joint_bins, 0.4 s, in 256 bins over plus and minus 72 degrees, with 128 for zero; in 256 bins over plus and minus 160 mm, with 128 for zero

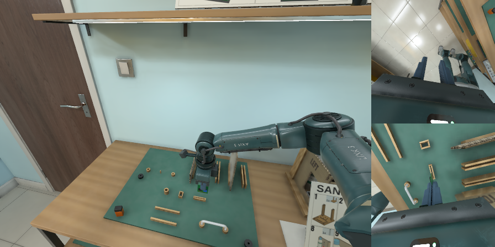R joints 84 51 -107 96 -98 69 -5, 467 -270 98, 1 -2 -100, 79 -61 2, 1. L joints 142 82 -115 125 111 -108 44, 308 350 376, 0 0 -100, 0 -100 0, 31. Torso joints 448. Base. Head -24 30. Camera 112 -36 621, 79 -35 -50, -41 -91 0

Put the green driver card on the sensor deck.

138 155 131 147 131 139 117 7 128 128 128 128 128 128 128 71 128 128 128 128 128 128
